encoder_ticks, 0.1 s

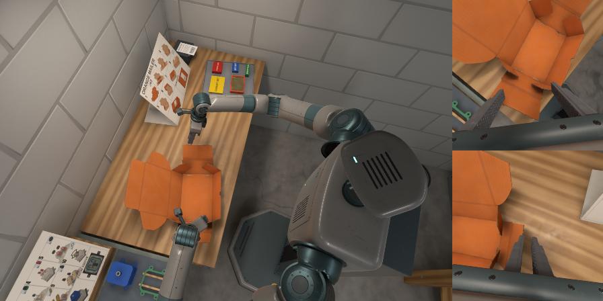R joints 38 31 -39 91 53 -87 12, 657 -204 148, 16 25 -95, 41 -90 -17, 17. L joints 56 52 -86 129 56 -69 49, 451 166 170, 13 -27 -96, -50 -85 17, 109. Torso joints 926. Base. Camera 287 305 1329, 14 -40 -90, -91 -41 4
2484,2397,1600,3081,2651,1053,2186,17,2686,2634,1074,3511,2680,1262,2605,109,926,0,0,2048

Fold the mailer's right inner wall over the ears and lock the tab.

2475,2403,1597,3102,2611,1084,2193,9,2696,2612,1033,3476,2659,1314,2393,116,926,0,0,2048
